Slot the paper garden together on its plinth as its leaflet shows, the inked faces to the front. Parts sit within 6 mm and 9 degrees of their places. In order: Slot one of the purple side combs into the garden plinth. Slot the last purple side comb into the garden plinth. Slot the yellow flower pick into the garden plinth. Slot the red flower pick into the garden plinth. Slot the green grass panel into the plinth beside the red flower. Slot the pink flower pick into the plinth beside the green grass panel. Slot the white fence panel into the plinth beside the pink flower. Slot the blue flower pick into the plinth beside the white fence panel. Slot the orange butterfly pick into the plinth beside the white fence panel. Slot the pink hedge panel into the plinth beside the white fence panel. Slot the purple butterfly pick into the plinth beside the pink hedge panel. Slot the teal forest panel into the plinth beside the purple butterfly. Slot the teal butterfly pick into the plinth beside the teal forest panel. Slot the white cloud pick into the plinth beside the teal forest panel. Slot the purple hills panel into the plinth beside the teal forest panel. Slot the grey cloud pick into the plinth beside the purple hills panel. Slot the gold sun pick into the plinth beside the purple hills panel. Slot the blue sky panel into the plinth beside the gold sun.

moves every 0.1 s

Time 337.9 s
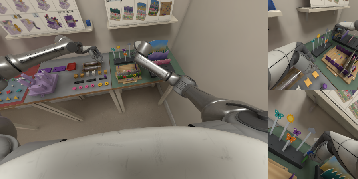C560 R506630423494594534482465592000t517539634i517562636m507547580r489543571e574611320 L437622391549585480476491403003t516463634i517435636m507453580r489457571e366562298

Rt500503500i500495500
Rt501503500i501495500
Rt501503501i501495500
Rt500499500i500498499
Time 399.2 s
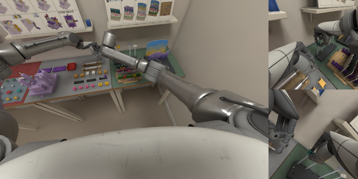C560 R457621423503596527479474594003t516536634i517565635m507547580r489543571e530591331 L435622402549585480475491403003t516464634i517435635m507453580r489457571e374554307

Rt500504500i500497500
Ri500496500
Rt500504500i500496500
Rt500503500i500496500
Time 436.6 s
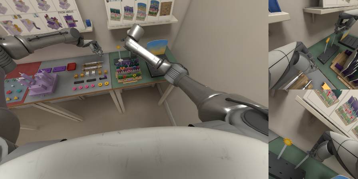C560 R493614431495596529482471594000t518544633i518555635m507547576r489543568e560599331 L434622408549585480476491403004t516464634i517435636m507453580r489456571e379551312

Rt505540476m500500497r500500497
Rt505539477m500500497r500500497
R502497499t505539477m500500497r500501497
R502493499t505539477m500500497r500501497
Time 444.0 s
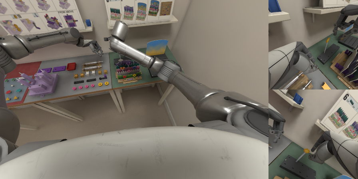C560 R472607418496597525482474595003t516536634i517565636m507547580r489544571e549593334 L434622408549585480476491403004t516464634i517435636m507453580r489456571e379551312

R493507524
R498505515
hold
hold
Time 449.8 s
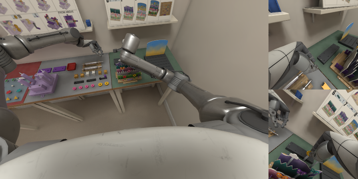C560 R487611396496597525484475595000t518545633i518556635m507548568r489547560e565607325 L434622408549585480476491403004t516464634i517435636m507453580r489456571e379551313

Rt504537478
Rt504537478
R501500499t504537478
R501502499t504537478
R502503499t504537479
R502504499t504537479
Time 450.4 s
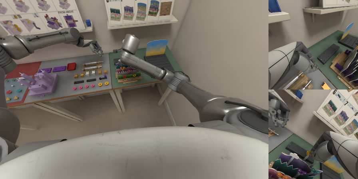C560 R487612396496597525484475595000t518545633i518556635m507548568r489547560e566607325 L434622408549585480476491403004t516464634i517435636m507453580r489456571e379551313

R501504499t504537479
R501502499t504537479
Rt504537479
Rt504537479
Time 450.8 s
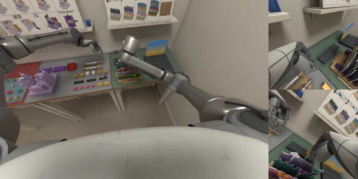C560 R487613396496597525484475595000t518545633i518556635m507548568r489547560e566608324 L434622408549585480476491403004t516464634i517435636m507453580r489456571e379551313

Rt504537479
R501500499t504537479
R501504499t504537479
R501506499t504537479
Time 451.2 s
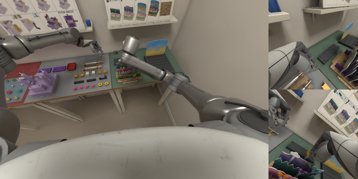C560 R487614396496597525484475595000t518545633i518556635m507548568r489547560e566608324 L434622408549585480476491403004t516464634i517435636m507453580r489456571e379551313

Rt504537479
Rt504537479
Rt504537479
Rt504537479
Rt502524489i505472485
Rt500504498i501495498
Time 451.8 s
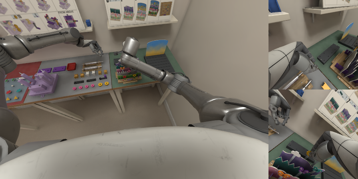C560 R487615396496597525484475595000t518544633i518556635m507548568r489547560e566609324 L434622408549585480476491403004t516464634i517435636m507453580r489456571e379551313

Rt500500499i500501500
Rt500500499
Rt500500499i500500499
Rt500499500i500500499
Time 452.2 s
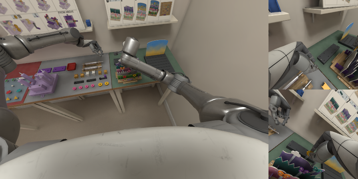C560 R487615396496597525484475595000t517542633i518558635m507548568r489547560e566609323 L434622408549585480476491403004t516464634i517435636m507453580r489456571e379551313

Rt499497500i499504499
Rt499494501i499507500m500501503r500498504
Rm500500505r500499505
Rt499497501m500499509r500499506
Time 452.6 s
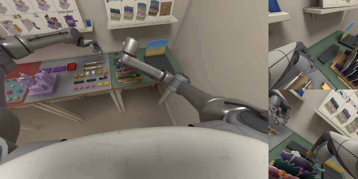C560 R487615396496597525484475595004t516537633i517565635m507548572r489546564e566609323 L434622408549585480476491403004t516464634i517435636m507453580r489456571e379551313

R501496499m500499505r500499506 L505498500501499500500
R502487499m500501504 L515496502501498499500
R507479499500498501500m500500502r500498504 L527494505501496499500
R520475498500495501500m500500502 L538491509502494499500
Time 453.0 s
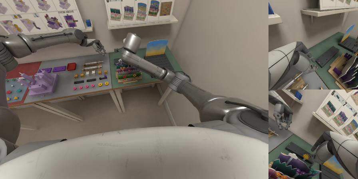C560 R489609396495597525482474595004t516536634i517565635m507548578r489544570e567607325 L442621410551584483480492402004t516464634i517435636m507453580r489456571e381549314

R534474500499491501500m500500502e534487505 L547489511503493499500e523482518
R543475507498488502500m500500502 L552489512504492499500e530477522
R547476516497486502500 L553489513504491499500e535475522
R546478524497485502500m500499501 L552491512504492498500
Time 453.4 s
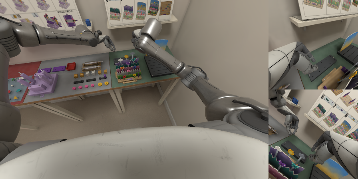C560 R506598401489597521465477591004t516536634i517565635m507548580r489543571e583601326 L463616416554584493491497400003t516464634i517435636m507453580r489456571e391539322

R543478529498486502500 L552492511504493498500
R540481533498486502500 L552495511503492498500
R538481536497486502500 L551496512504491497500
R538480536498487503500 L551498513504491497500e531536511
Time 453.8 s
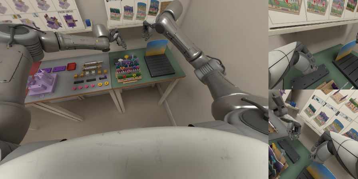C560 R523591415483598514447479582004t516536634i517565635m507547580r489543571e596588328 L486614422556583502502501400003t516464634i517435636m507453580r489456571e401548327

R538480535498487503500 L551499513504491498500e539531513
R537481534498487502500 L552498512504491498500e543531511
R532484529499489502500 L550500512504492498500e547529510
R524486521500492502500 L548499512504492498500e550523508
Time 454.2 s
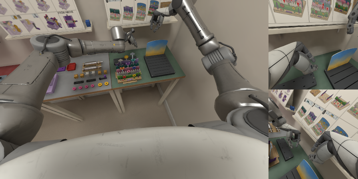C560 R537584428477597507434479572004t516536634i517565635m507547580r489543571e599575332 L508615428557581512514505401003t516464634i517435636m507453580r489456571e418560332

R514492512500495501500 L546499511504492498500e552520506
R505495505 L545498510504492498500e554517503
L539498509503493498500e552514501
R499498498 L529498507502494499500e543510498
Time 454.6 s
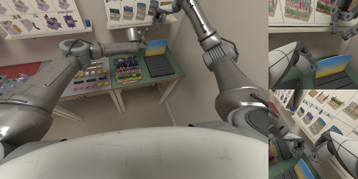C560 R540583431476597507432479570004t516536634i517565635m507547580r489543571e597571334 L526614433558579521523508403003t516464634i517435636m507453580r489456571e439565333

L518499504502496499500e531507498
L507499501
L500499499501499500500
hold
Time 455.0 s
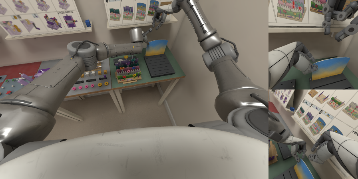C560 R540583431477597507432479570004t516536634i517565635m507547580r489543571e597571334 L530614434557578524526510404003t516464634i517435636m507453580r489456571e445567333

hold
hold
hold
hold
R498499499 L498499498
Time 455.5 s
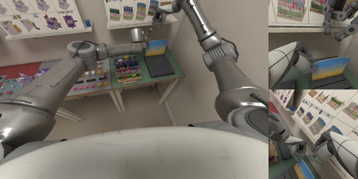C560 R540583431477597507432479570004t516536634i517565635m507547580r489543571e597571334 L530614434557578524526510404003t516464634i517435636m507453580r489456571e445567333

R497499499 L496499498
L496499498
R498498498
hold
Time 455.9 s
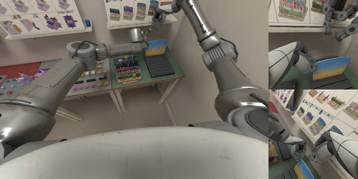C560 R539583431477597507432479570004t516536634i517565635m507547580r489543571e597571334 L529614434557578524526510404003t516464634i517435636m507453580r489456571e445567333

hold
hold
L502503499
L506508499
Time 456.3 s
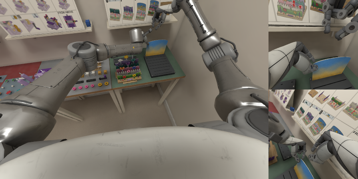C560 R539583431477597507432479570004t516536634i517565635m507547580r489543571e597571334 L530615434557578524526510404003t516464634i517435636m507453580r489456571e446567333

L508511499
L508509499
L504505499
hold
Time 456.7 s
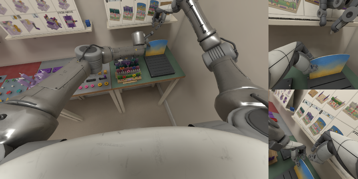C560 R539583431477597507432479570004t516536634i517565635m507547580r489543571e597571334 L533619435557578524526510404003t516464634i517435636m507453580r489456571e451570331

hold
hold
Lt500498500i500502500
Lt501495500i501505500
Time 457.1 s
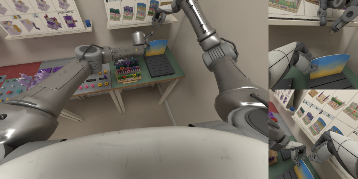C560 R539583431477597507432479570004t516536634i517565635m507547580r489543571e597571334 L533619435557578524526510404002t516463634i517436636m507453580r489456571e451570331

Li501505500
Lt501495500i501506500
Lt501496500i501505500
Lt500496500i500505500
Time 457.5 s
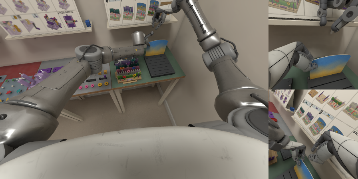C560 R539583431477597507432479570004t516536634i517565635m507547580r489543571e597571334 L533619435557578524526510404000t517458635i518442636m507453580r489456571e451570331

Lt501493498i501509497m500500499
Lt503476489i505525487m500500497r500500498
Lt505461477i508537476m500500496r500500497
Lt506456473i509539472r500500497
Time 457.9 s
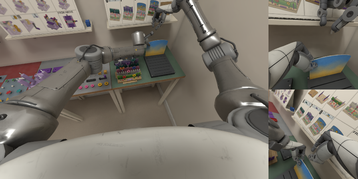C560 R539583431477597507432479570004t516536634i517565635m507547580r489543571e597571334 L533619435557578524526510404000t518456634i518444635m507453577r489456569e451570331

Lt506458475i509540473m500500497r500500497
Lt505459475m500500497r500500497
Lt505460476i509541472m500500497r500499497
Lt505460476m500500497r500499497
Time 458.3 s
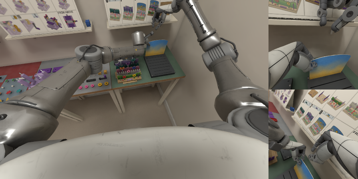C560 R539583431477597507432479570004t516536634i517565635m507547580r489543571e597571334 L533619435557578524526510404000t518455633i518444635m507453573r489456565e451570331

L499498498t505460476m500500497r500499497
L499494498t505460476m500500497r500499497
L499489498t505460476m500500497r500499497
L498484498t505460476m500499497r500499498
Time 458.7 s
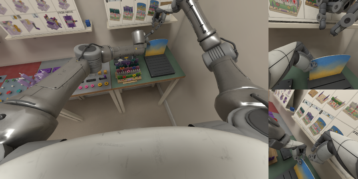C560 R539583431477597507432479570004t516536634i517565635m507547580r489543571e597571334 L533617435557578524526510404000t518455633i518444635m507452570r489454561e451569332

L498479497t505460476r500499499
L498471497t505460476e496482504
L495467495t505460476e490477505
L485469490t505460476
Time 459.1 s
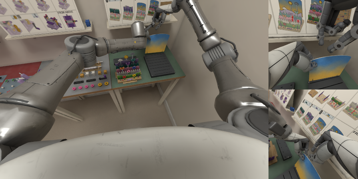C560 R539583431477597507432479570004t516536634i517565635m507547580r489543571e597571334 L531604434557578524526510404000t518455633i518444635m507452568r489454560e446562334

L474476483t505460476
L463485478500500499500t505460476
L457492474t505460476e446497494
L454496473t505460476
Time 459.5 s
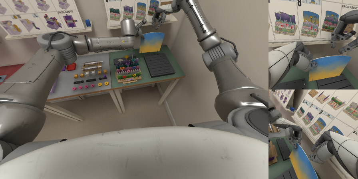C560 R539583431477597507432479570004t516536634i517565635m507547580r489543571e597571334 L516598425558578525527511404000t518455633i518444635m507452568r489454560e425558333

L455497472499500500500t505460476
L455497472t505460476e453499486
L455496473t505460476i509542472e454498483
L455497473500500499500t505460476e454496480
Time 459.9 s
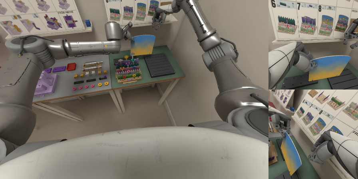C560 R539583431477597507432479570004t516536634i517565635m507547580r489543571e597571334 L497597414557578526528511405000t518455633i518444635m507452568r489454560e403558327

L454499472t505460476
L454502472t505460476
L455503473t505460476
L458505474500500500500t505460476e464499473
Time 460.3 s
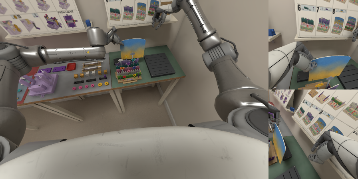C560 R539583431477597507432479570004t516536634i517565635m507547580r489543571e598571334 L477598403558577526529511405000t518455633i518444635m507452568r489454560e384558316

L462505477t505460476
L470505482t505460476
L480504488499500500500t505460476
L490502493t505460476
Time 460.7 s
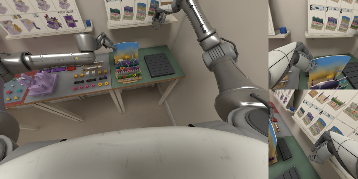C560 R539583431477597507432479570004t516536634i517565635m507547580r489543571e598571334 L466600397557577527529511405000t518455633i518444635m507452568r489454560e373557307

Lt505460476
L500500499t505460476
Lt505460476
Lt505460476
Lt505460476
Lt505460476
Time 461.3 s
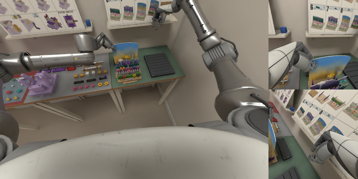C560 R539583431477597507432479570004t516536634i517565635m507547580r489543571e598571334 L466600396557578526529511405000t518455633i518444635m507452568r489454560e372557306

Lt505460476
L501499499t505460476
Lt505460476
L501499499t505460476
Lt504460476i509542471
Lt504460476
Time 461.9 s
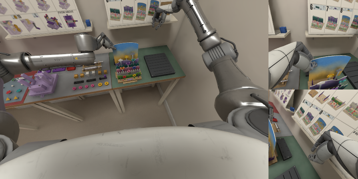C560 R539583431477597507432479570004t516536634i517565635m507547580r489543571e597571334 L466600396557578526529511405000t518455633i518444635m507452568r489454560e373557306

Lt504460476
L500502497t504460476
L501508495501499500500t504460476
L501510495t504460476
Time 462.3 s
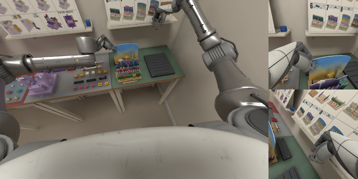C560 R539583431477597507432479570004t516536634i517565635m507547580r489543571e597571334 L466603395557578527530511405000t518455633i518444635m507452568r489454560e373559306

L501505496t504460476
Lt504460476
Lt504460476
Lt504460476
Lt504460476
Lt504460476
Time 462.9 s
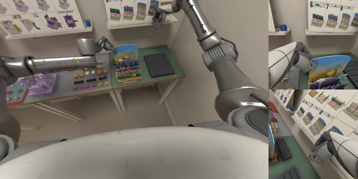C560 R539583431477597507432479570004t516536634i517565635m507547580r489543571e597571334 L467603395557577527530511405000t518455633i518444635m507452568r489454560e373561306

L500501499t504460476
L500504499500500499500t504460476
L500507499t504460476
L499509499t504460477e503507501
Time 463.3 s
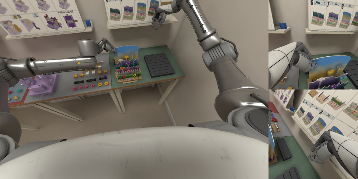C560 R539583431477597507432479570004t516536634i517565635m507547580r489543571e597571334 L467606395558577527530511405000t518455633i518444635m507452568r489454560e373563306

L499509499t504460477e502507500
L499510498501500499500t504460476e502508500
L499511498t504460477e502511499
L499510499t504460477e502511499
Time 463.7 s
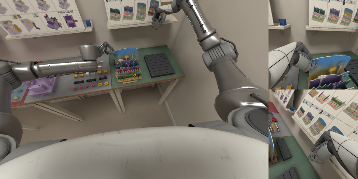C560 R539583431477597507432479570004t516536634i517565635m507547580r489543571e598571334 L466611395558577528530511405000t518455633i518444635m507452568r489454560e373566305

L499507499t504460477e502507500
Lt504461477
Lt504461477
Lt504460477
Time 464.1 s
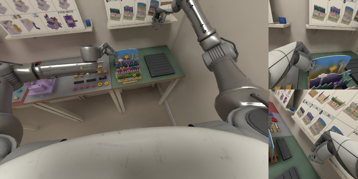C560 R539583431477597507432479570004t516536634i517565635m507547580r489543571e597571334 L466612395558576528530511405000t518455633i518444635m507452568r489454560e373567304

Lt504460477
Lt504461477
Lt504461477
L500500499t504461477
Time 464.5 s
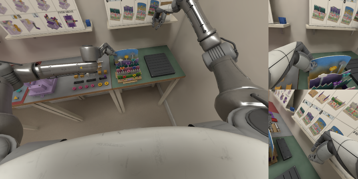C560 R539583431477597507432479570004t516536634i517565635m507547580r489543571e598571334 L466612395558576528530511405000t518455633i518444635m507452568r489454560e373567304

L500503499t504461477
L500506499t504461477
L500507499t504461477
L500506498t504461477
